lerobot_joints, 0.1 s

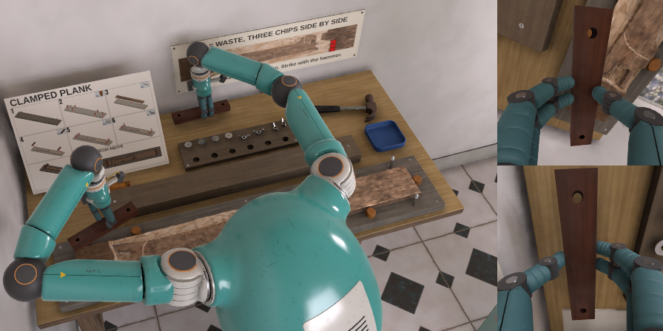R joints 116 49 -70 53 89 -95 -134, 676 -219 25, -1 -2 -100, -96 29 0, 30, tips 0 -23 144, 12 23 146, -12 23 146. L joints 114 92 -60 123 -70 98 -119, 423 272 114, 0 1 -100, -100 -2 0, 21, tips 0 23 144, 12 -15 146, -12 -15 146. Torso joints 329. Base. Camera -496 508 1376, 50 -39 -77, -61 -79 0
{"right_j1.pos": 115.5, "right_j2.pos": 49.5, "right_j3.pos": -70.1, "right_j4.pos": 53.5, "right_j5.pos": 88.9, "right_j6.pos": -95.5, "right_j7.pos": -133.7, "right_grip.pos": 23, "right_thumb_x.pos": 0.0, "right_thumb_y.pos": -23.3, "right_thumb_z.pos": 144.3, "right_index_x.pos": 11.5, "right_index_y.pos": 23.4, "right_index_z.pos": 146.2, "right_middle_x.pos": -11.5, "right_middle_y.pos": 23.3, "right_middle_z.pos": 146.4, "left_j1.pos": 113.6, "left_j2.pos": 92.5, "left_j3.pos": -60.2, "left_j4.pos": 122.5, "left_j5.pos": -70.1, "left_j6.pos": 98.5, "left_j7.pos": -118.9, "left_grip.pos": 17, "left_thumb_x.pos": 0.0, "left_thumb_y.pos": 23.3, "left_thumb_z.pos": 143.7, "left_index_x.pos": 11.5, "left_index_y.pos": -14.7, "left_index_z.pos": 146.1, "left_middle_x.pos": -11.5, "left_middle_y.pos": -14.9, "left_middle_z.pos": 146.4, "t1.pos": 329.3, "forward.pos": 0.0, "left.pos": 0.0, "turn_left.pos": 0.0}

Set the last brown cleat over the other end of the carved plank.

{"right_j1.pos": 120.0, "right_j2.pos": 49.7, "right_j3.pos": -68.5, "right_j4.pos": 52.0, "right_j5.pos": 89.3, "right_j6.pos": -100.9, "right_j7.pos": -134.1, "right_grip.pos": 12, "right_thumb_x.pos": 0.0, "right_thumb_y.pos": 5.2, "right_thumb_z.pos": 130.8, "right_index_x.pos": 11.5, "right_index_y.pos": -1.5, "right_index_z.pos": 137.2, "right_middle_x.pos": -11.5, "right_middle_y.pos": 0.3, "right_middle_z.pos": 137.4, "left_j1.pos": 113.7, "left_j2.pos": 92.5, "left_j3.pos": -60.2, "left_j4.pos": 122.5, "left_j5.pos": -70.1, "left_j6.pos": 98.5, "left_j7.pos": -118.9, "left_grip.pos": 5, "left_thumb_x.pos": 0.0, "left_thumb_y.pos": -6.0, "left_thumb_z.pos": 128.3, "left_index_x.pos": 11.5, "left_index_y.pos": 4.2, "left_index_z.pos": 138.1, "left_middle_x.pos": -11.5, "left_middle_y.pos": 6.0, "left_middle_z.pos": 137.5, "t1.pos": 329.4, "forward.pos": -0.1, "left.pos": -0.1, "turn_left.pos": 0.0}
